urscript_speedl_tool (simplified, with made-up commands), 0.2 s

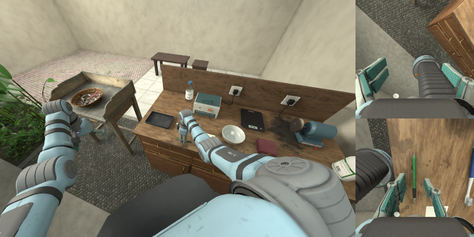R 43 698 445, 0 100 1, 33 0 94, 44. L -425 521 306, 0 100 0, 90 0 44, 120. Camera 728, 0 74 67, 100 0 0

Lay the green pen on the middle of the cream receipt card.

right: speedl(in_tool([-0.003, -0.002, 0.035, 0.00, 0.00, 0.00]), a=5)
right: rq_move(196)
left: speedl(in_tool([0.000, 0.000, 0.000, 0.00, 0.00, 0.00]), a=5)
left: rq_move(0)
